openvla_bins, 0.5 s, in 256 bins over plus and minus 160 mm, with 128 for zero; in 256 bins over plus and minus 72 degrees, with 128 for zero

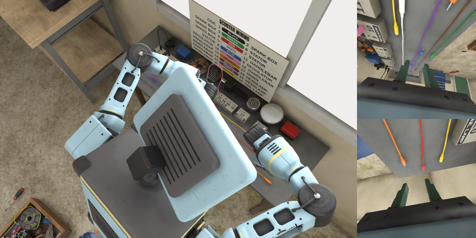R 402 209 1061, 55 69 48, 67 -70 24, 44. L 33 -117 1247, -41 -6 91, -66 70 -26, 36. Base. Camera 1189, -10 -41 -91

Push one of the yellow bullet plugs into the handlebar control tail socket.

128 128 128 128 128 128 101 128 128 128 128 128 128 83 128 105 128
